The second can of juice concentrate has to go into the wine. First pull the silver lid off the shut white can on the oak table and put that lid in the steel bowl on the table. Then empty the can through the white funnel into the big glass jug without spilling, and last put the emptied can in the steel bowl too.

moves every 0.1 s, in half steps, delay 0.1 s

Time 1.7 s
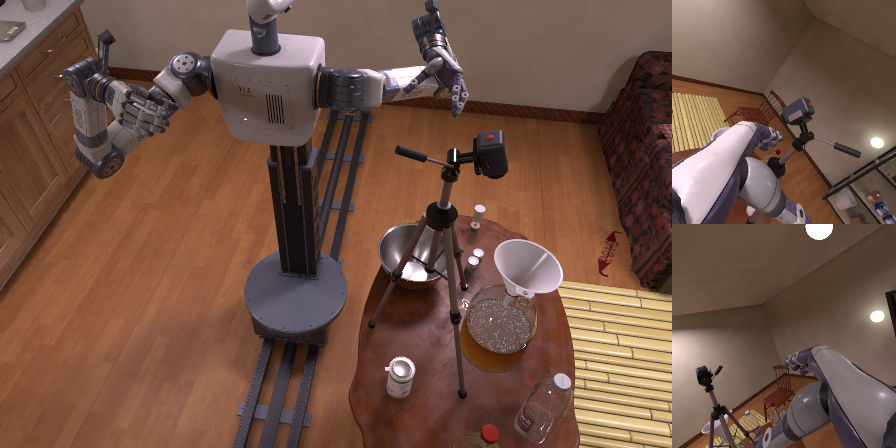C548 R413669481592538493511458410096t515488623i521606624m504606625r487607622l472604602e341738527 L555677504448532421416497554096t515512623i521394624m504394625r487393622l472396602e583727601

hold
Lm500502500
Li498500500m500519499r500511501l500502501
Li496500500m500544485r500542494l502524507
Li495500500m502556462r502564467l506554496
Lm502543456r503553448l507562468
Li498500500m502519468r502524454l504539454
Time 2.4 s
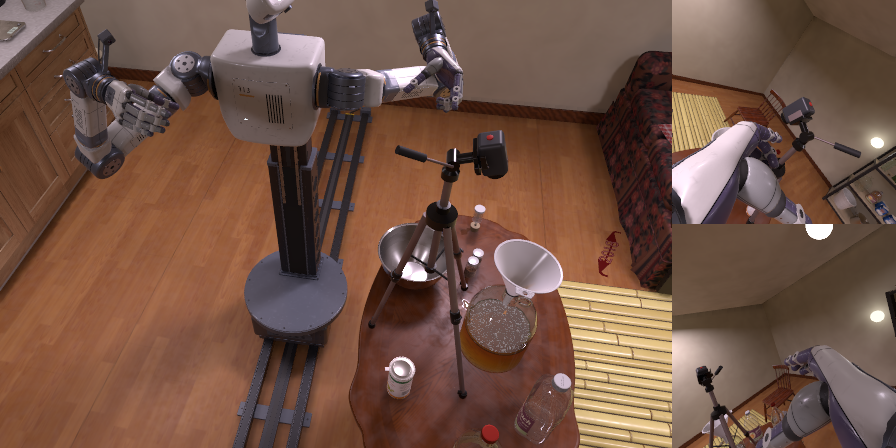C548 R413669481592538493511458410096t515488623i521606624m504606625r487607622l472604602e341738527 L555677504448532421416496554077t515512623i517395624m505447601r488448604l476435606e583727601

Lr501504475l502513462
Lm500501494l500499484
Rt500501500i500499500m500499500r500499500l500499500 Lt500499500i499501500m500500495r500500496l501500495
R499502502503498500500t500504501i500498501r500495500l500497502 L496502499503500503500t500495501i499504501l501500498
R499506502505494497500t500518504i500491503m500494501 L490506496506502505500t500495501
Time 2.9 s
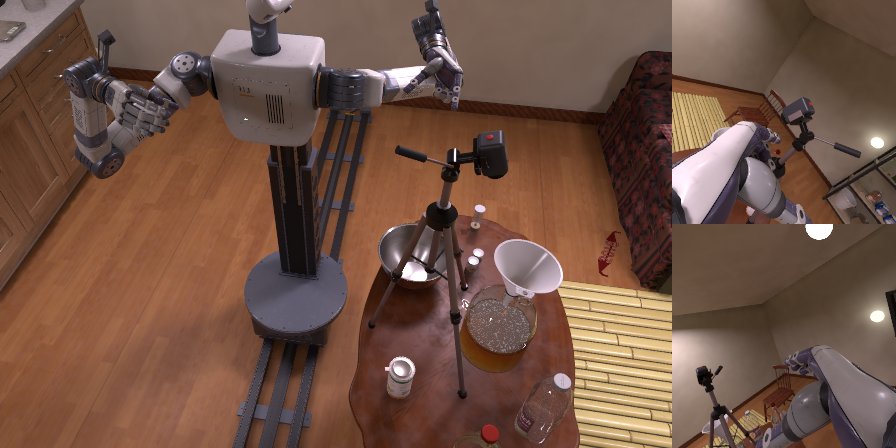C548 R413669481592538493511458410096t515488623i521605624m504606625r487606622l472604602e341738527 L555677504448532421416496554071t515512623i515395624m506457576r490460567l478461561e583727601

R496514505511488494500t500509502i500494501m500498500 L475514492514504512500t500494502i500506502l500500499
R495524506519480490500t500499500i500498500m500497500 L462520485522504517500t500497501i500503501
R494534510528472487500i500503499 L446530479533506526500
R492544515536464484500 L433540476540506533500
R493552517541456480500 L423548472549508538500
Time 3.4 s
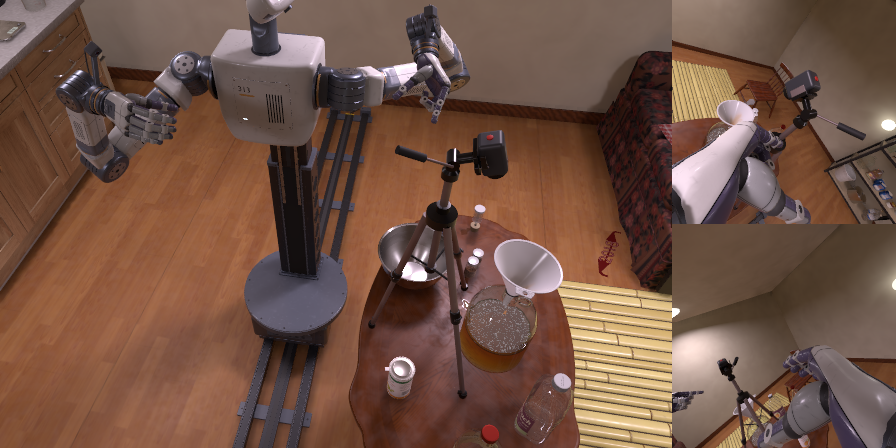C548 R412674484594529516524473407093t515493625i521601625m504602625r488602622l472601604e342743528 L544683501439537430420471553061t515505625i515403626m506456574r490460566l479461560e586719597

R493558520544450477500 L414554470554510542500
R493562523547446474500 L409558468557510545500
R493564523547446474500 L409562470558508543500
R494564524545446476500 L410562472557506542500
R495566527545446476500 L411562475557506542500
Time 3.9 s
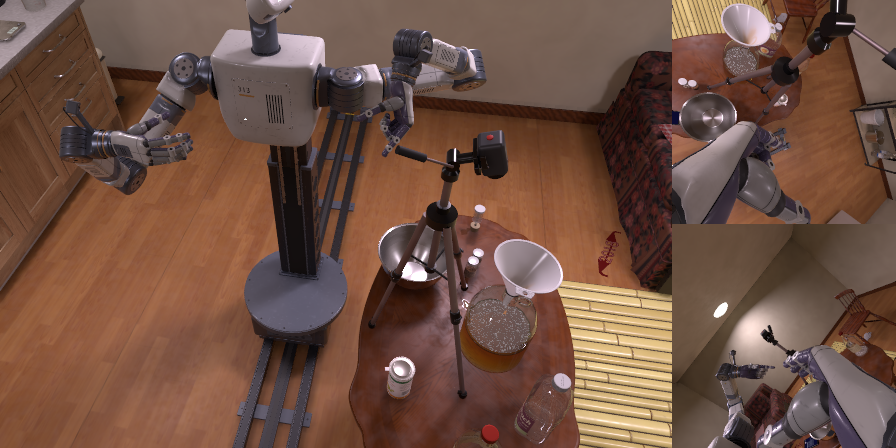C548 R409687491581497558558497419095t515492624i521602625m504602625r488602622l472601604e350758531 L523696495422540452442426535061t515505625i515403626m506456574r490460566l479461560e592705576

R493564526544448475500 L414562480557506542500
R493564526542448473500 L415564481557504542500
R493566529542446473500 L414564483558502543500
R492566527542446473500 L414564486558502543500
R492566527541448472500 L417564488555498543500
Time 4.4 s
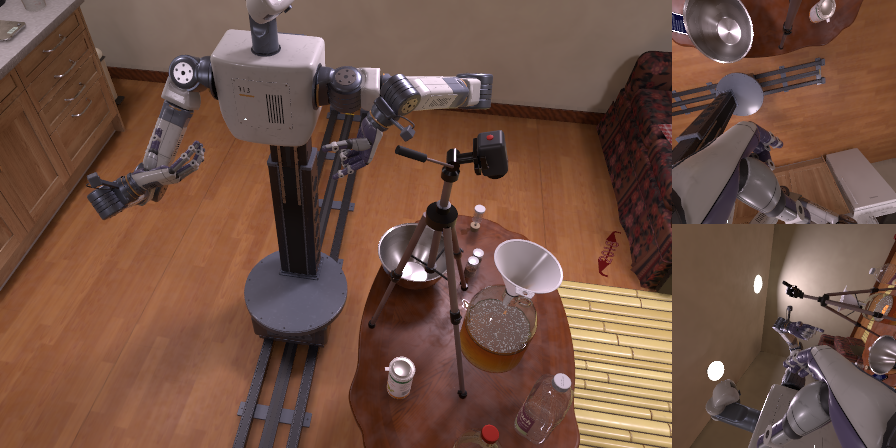C548 R405704500535448578592504462095t515492624i521602625m504602625r487602622l472601604e362774540 L496714489406523475481403484061t515505625i515403626m506456574r490460566l479461560e593706552

R492568527542448470500 L420564491555496543500
R491568529542448470500 L423564494557494542500
R488570529541446469500 L426564493558490540500
R488570529541446469500e534538573 L429566496556488539500
R488572529542446468500e522530581 L430568497556484539500
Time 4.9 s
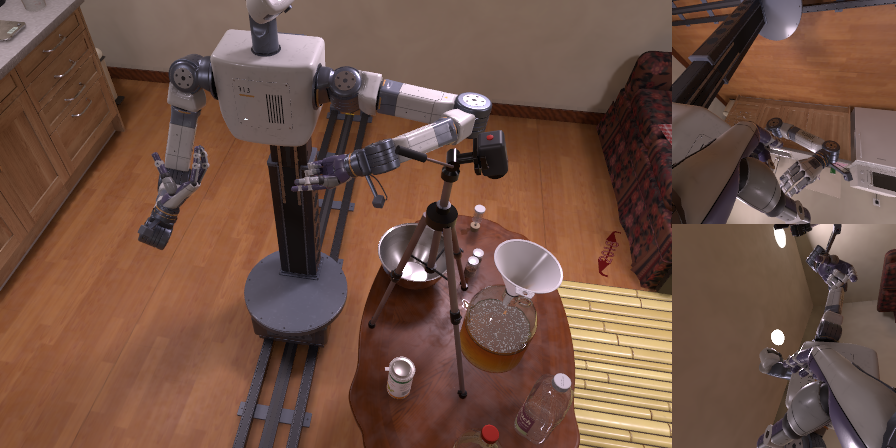C548 R400721507481419555598483508095t515492624i521602625m504602625r487602622l472601604e375788556 L475731487403498475518425436061t515505625i515403626m506456574r490460566l479461560e589714536

R485570529540446466500e520524584 L435568499558482537500
R484572531539446465500e521520585 L439570502556478536500
R484570531536448465500 L444570506556476533500e477564480
R484568531536448465500 L449570506557474529500
R482568529535450464500 L455570506557472526500
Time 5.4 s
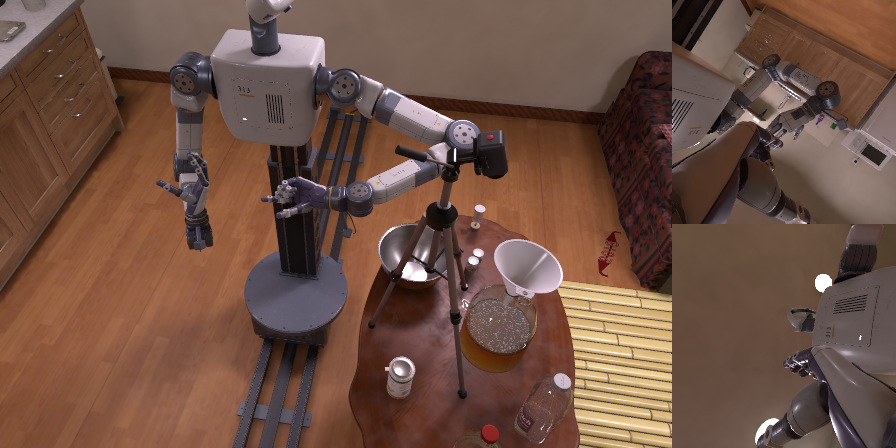C548 R395738512443418509578450537095t515492624i521602625m504602625r487602622l472601604e380794578 L460747487411486456546472416061t515505625i515403626m506456574r490460566l479461560e583730528

R482568529533450462500 L461570508555470525500
R481564528533450462500 L469570508558468522500
R481564528533452460500 L475570507559468520500
R479564530531452458500e474478581 L482568508559466517500
R479564527531452455500e464470575 L491568508559464515500
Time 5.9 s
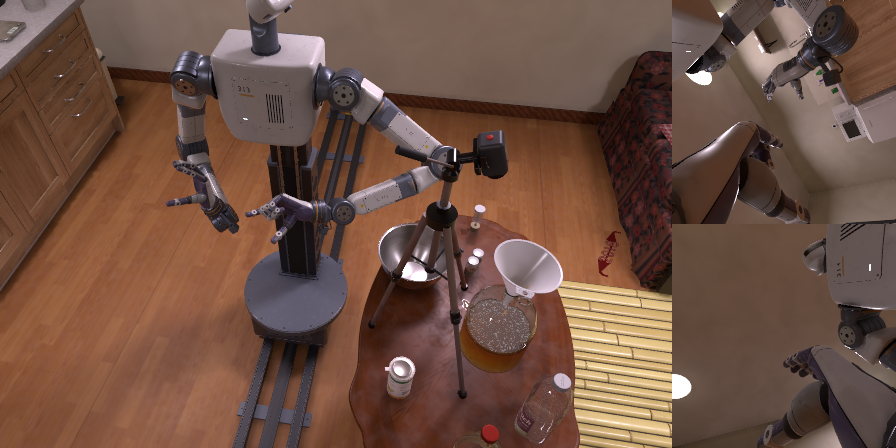C548 R389759518427452451529414541095t515492624i521602625m504602625r487602622l472601604e379792602 L450768487431503427570532436061t515505625i515403626m506456574r490460566l479461560e576755535

R478564526530454454500 L499566507562464514500
R478564526531456453500 L505564507563464513500
R479560524531458453500 L510560506563466513500
R482560524531460450500 L519558506562466514500
R483560522529462449500 L526554507563466516500
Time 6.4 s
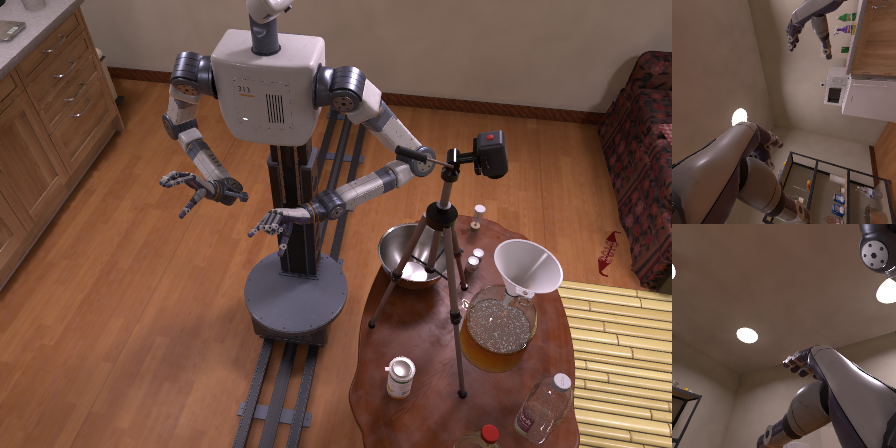C548 R384776523443495418481404519095t515492624i521602625m504602625r487602622l472601604e368782621 L451785489451537421576563483061t515505625i515403626m506456574r490460566l479461560e563776564

R484560521531464447500 L532550506564468519500
R486558522533468447500e428434524 L537544509564470521500
R489556522536468444500 L542538513564470524500
R490552523538472445500 L546532517563472526500
R493550526540474445500 L551528521561472530500
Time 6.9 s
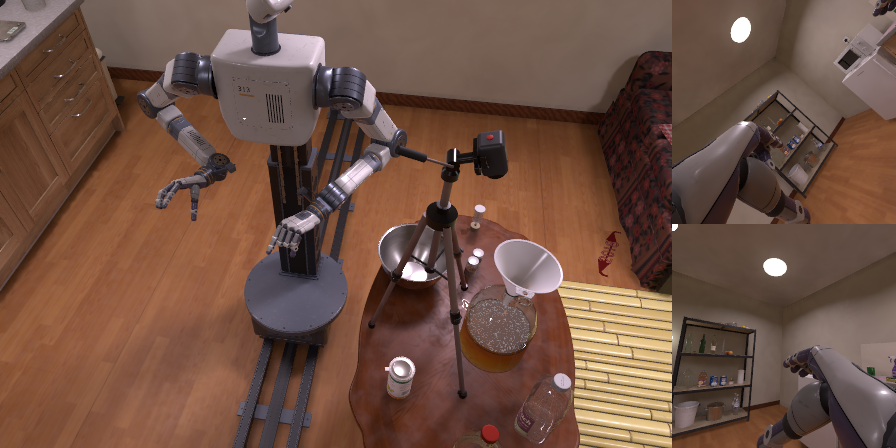C548 R382795529487545412434430474095t515492624i521602625m504602625r487602622l472601604e350765630 L462800493460574445556567549061t515505625i515403626m506456574r490460566l479461560e545781594

R497544524539478449500e417422473 L554520526560474532500e457486564
R499538523538482451500e419424458 L559516533560474534500e468480557
R498532520534486458500 L559508539560476537500e488472550
R500524518528488468500 L561500546559478539500e504464546
R501516514521492479500 L561494551556478539500
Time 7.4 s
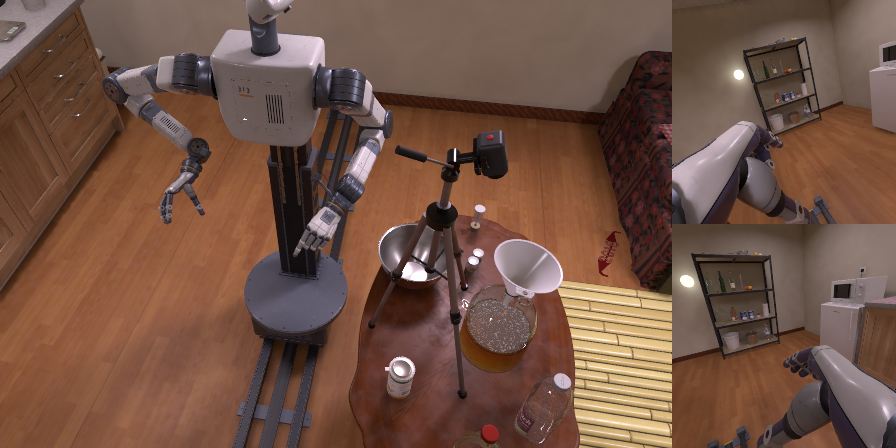C548 R382806535524567430420473446095t515492624i521602625m504602625r487602622l472601604e330745623 L475805502446581476525543587061t515505625i515403626m506456574r490460566l479461560e536776610

R499510510515496486500 L557490553552480538500
R500506506507498492500 L550488549543484533500
R500502503503500497500 L541488541534486525500
L530490532527490518500
L520492520518494513500
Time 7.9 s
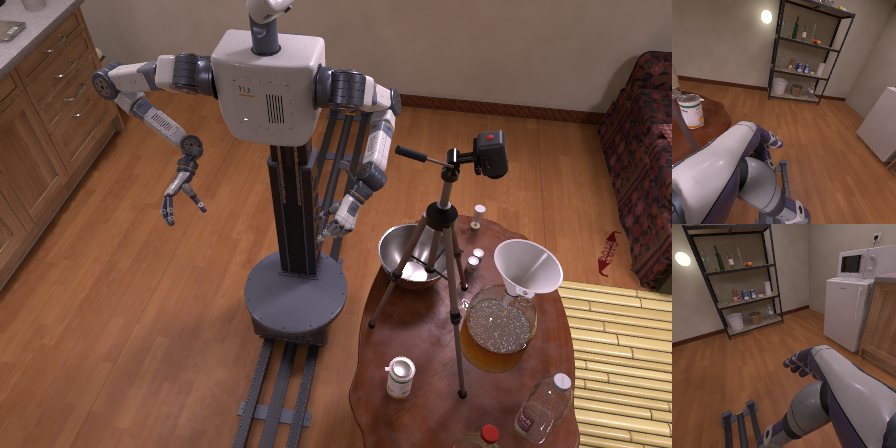C548 R383809538536571439420490441095t515492624i521602625m504602625r487602622l472601604e325738619 L488802516424565497501505600061t515505625i515403626m506456574r490460566l479461560e542764621

L509494511509498508500
hold
L500500500
hold
hold
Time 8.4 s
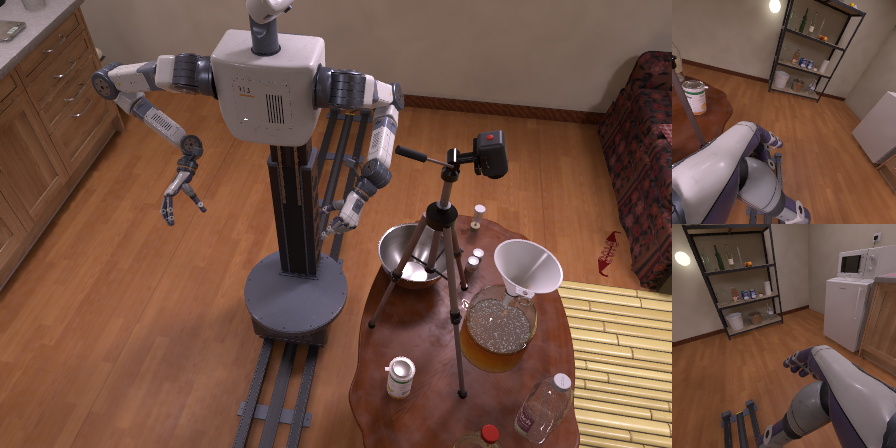C548 R383809538535571439420490441095t515492624i521602625m504602625r487602622l472601604e325738619 L490800519420560500498497600061t515505625i515403626m506456574r490460566l479461560e544760623

B501500502
B502500507
B505500513
B508500520
B510500527
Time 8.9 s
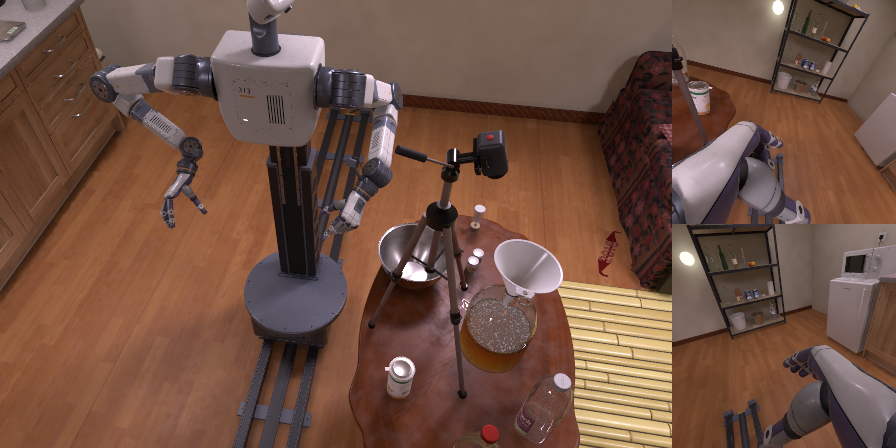C548 R384808535537571440421490439095t515492624i521602625m504602625r487602622l472601604e324738615 L492800518420560498495497600061t515505625i515403626m506456574r490460566l479461560e544760623

B513500534
B516499540
B518498546
B520498551
B523497556
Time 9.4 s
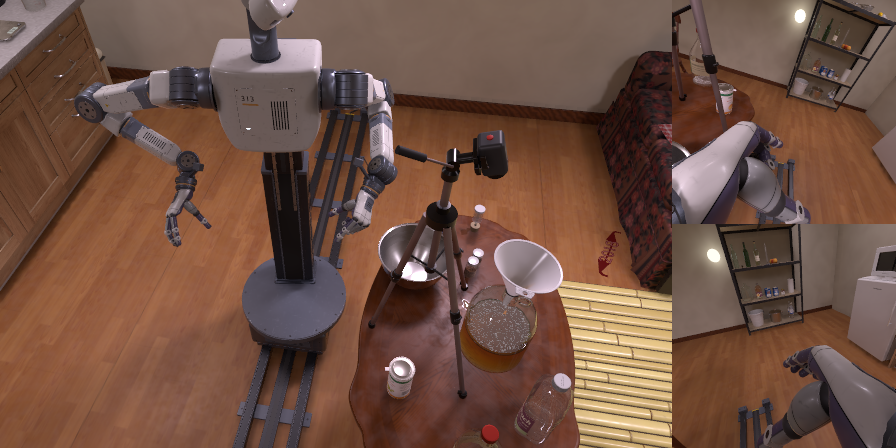C548 R391809516545571446431490428095t515492624i521602625m504602625r487602622l472601604e320738589 L501800516422560486481497598061t515505625i515403626m506456574r490460566l479461560e537760628

B526495561
B529493566
B531491570
B532489573
B533486576
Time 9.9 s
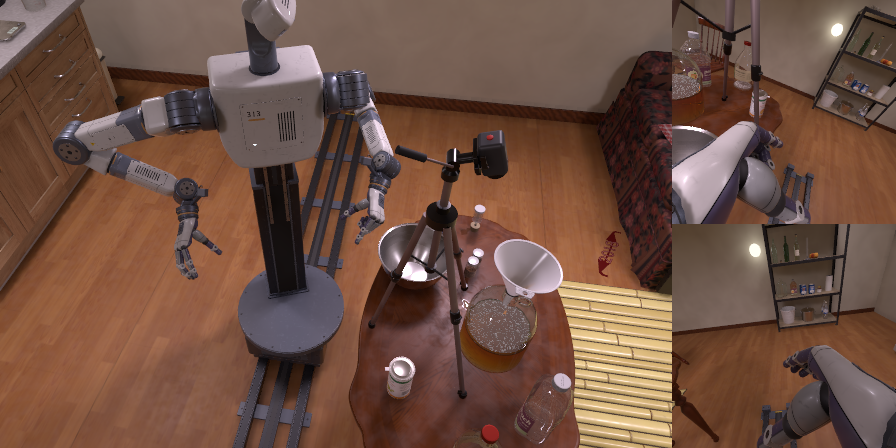C548 R407809487557571459451490413095t515492624i521602625m504602625r487602622l472601604e320738542 L513800514427560467457497590061t515505625i515403626m506456574r490460566l479461560e521760631

B535483580
B535481580
B534478581
B534475583
R500500500 B533473584
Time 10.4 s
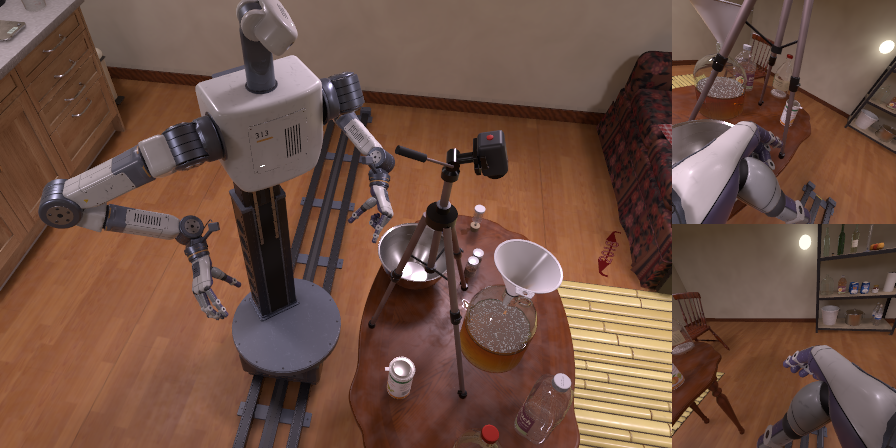C548 R426809459566571476477490403095t515492624i521602625m504602625r487602622l472601604e330738483 L521800513439560449434497575061t515505625i515403626m506456574r490460566l479461560e495760628

B531471584
B527470582
B525469581
B523469580
B519469576
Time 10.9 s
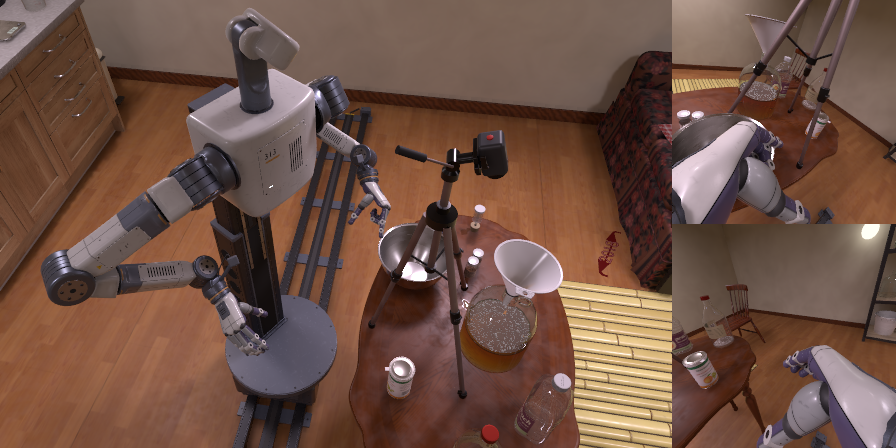C548 R453809431570571501511490401095t515492624i521602625m504602625r487602622l472601604e352738426 L523800516460561431412497548061t515505625i515403626m506456574r490460566l479461560e463760616

B516470574
B514471570
B511472566
B508475561
B507477557
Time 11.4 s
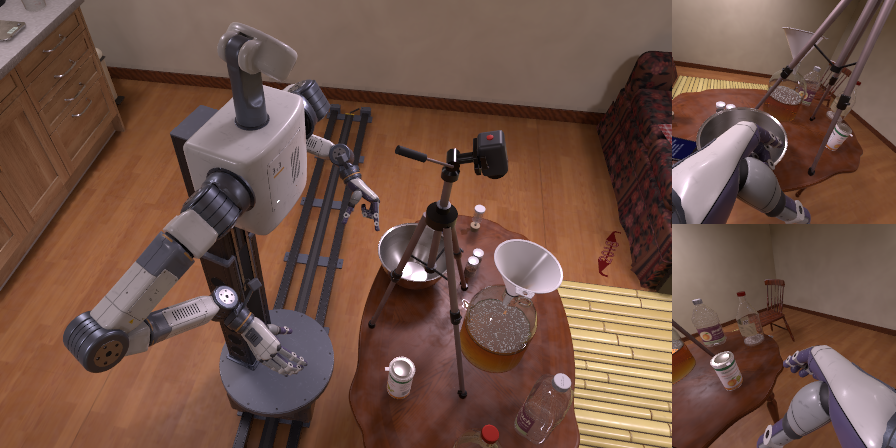C548 R474809420567571519537490408095t515492624i521602625m504602625r487602622l472601604e379738386 L519800520480561423403497523061t515505625i515403626m506456574r490460566l479461560e434760599

B505479552
B503482546
B503485541
B502487534
B501489528
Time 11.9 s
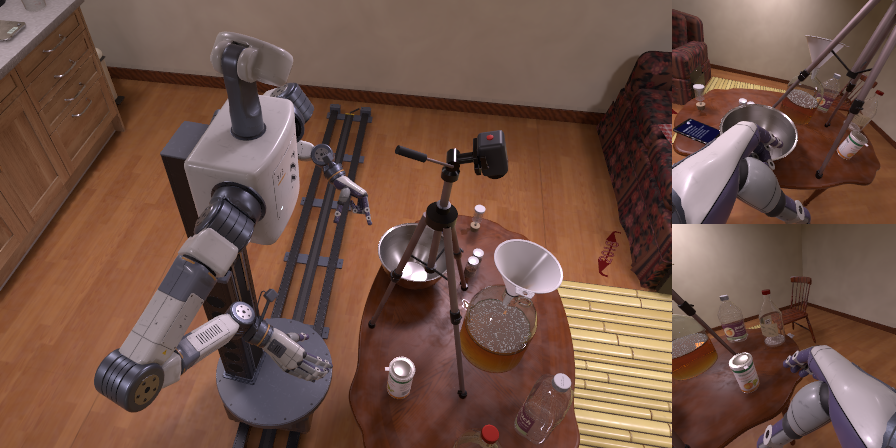C548 R487809417563571531553490416095t515492624i521602625m504602625r487602622l472601604e401738366 L513800523494561421400497505061t515505625i515403626m506456574r490460566l479461560e414760585

B500492521
B500495515
B501498507
hold
hold
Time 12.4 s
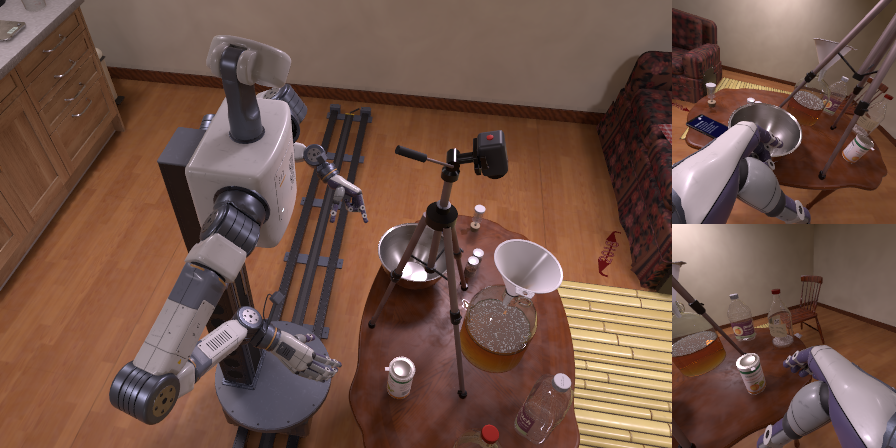C548 R491809417561571535558490419095t515492624i521602625m504602625r487602622l472601604e410738360 L511800525499561420400497499061t515505625i515403626m506456574r490460566l479461560e407760579

hold
hold
hold
hold
hold
